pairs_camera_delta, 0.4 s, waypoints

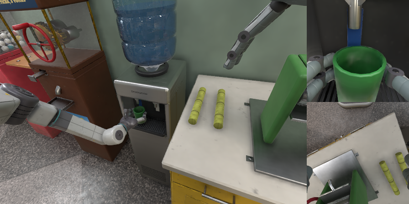R 196 -49 235, 9 79 61, -67 -40 62, 126, tips 0 -75 146, 12 74 147, -12 74 147. L -84 61 897, 41 -41 81, 91 18 -37, 56, tips 0 38 145, 12 -36 147, -12 -35 146. Camera 1351, -9 -79 -61

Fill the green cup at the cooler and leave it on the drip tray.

R: position x=+0 y=+0 z=+0 | L: position x=+9 y=-13 z=+17 grip=-15 thumb thumb_x=+0 thumb_y=-29 thumb_z=-8 index index_x=+0 index_y=+24 index_z=-6 middle middle_x=+0 middle_y=+23 middle_z=-6
